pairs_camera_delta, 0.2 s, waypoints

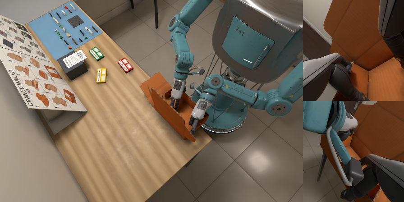R 144 -4 970, 19 45 87, -48 82 -31, 82, tips 15 3 124, 21 101 126, 5 100 122. L 187 119 875, -14 81 57, 43 -47 77, 73, tips 15 14 122, 20 -42 63, 4 -106 125. Base. Camera 892, -6 -44 -89

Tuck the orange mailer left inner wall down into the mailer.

R: position x=+3 y=+4 z=+22 rotation rx=+3.8 ry=+2.3 rz=-1.6 grip=-1 thumb thumb_x=-1 thumb_y=+0 thumb_z=+0 index index_x=+0 index_y=-1 index_z=+0 middle middle_x=-1 middle_y=+1 middle_z=+3 | L: position x=+10 y=+13 z=-7 rotation rx=-4.3 ry=+2.6 rz=-1.8 grip=-12 thumb thumb_x=-2 thumb_y=-1 thumb_z=+0 index index_x=+0 index_y=+0 index_z=+1 middle middle_x=+0 middle_y=+0 middle_z=+0 | base forward=+1 left=+0 turn_left=+0.0
